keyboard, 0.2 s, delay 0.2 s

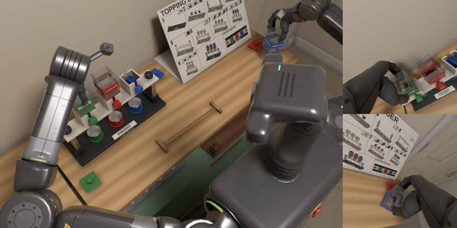R 398 753 886, 0 100 0, -28 0 96, 49, tips 15 14 124, 23 78 125, 7 78 126, -10 43 56, -22 42 51. L -273 643 514, 1 100 -1, 67 -1 -74, 57, tips 15 -9 124, 24 -81 126, 6 -81 126, -10 -43 56, -22 -41 51. Base. Camera 905, -1 83 56, 100 1 0

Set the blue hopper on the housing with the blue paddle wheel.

R> a40 r17 s19 q2 x14 L> r19 s4 e2 z10 ring 0 -1 1 little -1 -1 -1
